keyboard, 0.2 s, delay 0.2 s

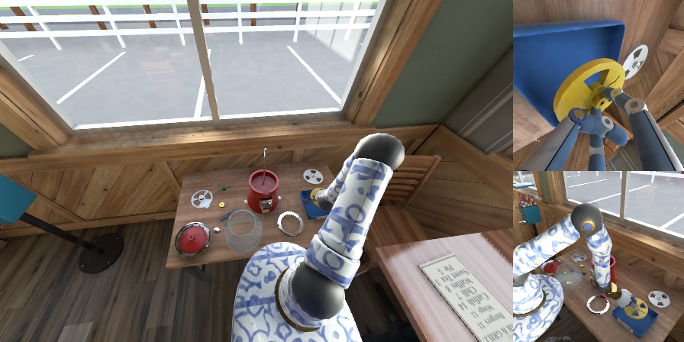R 360 787 506, 30 75 59, 35 -66 67, 28, tips 0 28 103, 20 5 152, -17 4 150. Base. Head -7 49. Camera 883, 0 75 66, 100 0 0

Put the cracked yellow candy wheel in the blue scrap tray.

> d3 f18 s4 e1 x15
